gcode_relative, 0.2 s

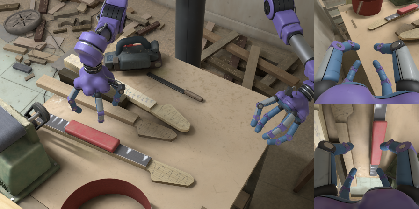R 698 -456 154, 2 -7 -100, 20 -98 7, 111, tips 0 -65 179, 65 1 179, 0 65 179, -65 0 179. L 864 115 126, 36 -77 -52, -48 -63 60, 66, tips 0 43 179, 42 0 179, 0 -43 179, -43 0 179. Camera 1640 -306 1185, -67 5 -74, 10 99 -2

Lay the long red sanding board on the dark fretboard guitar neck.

M2
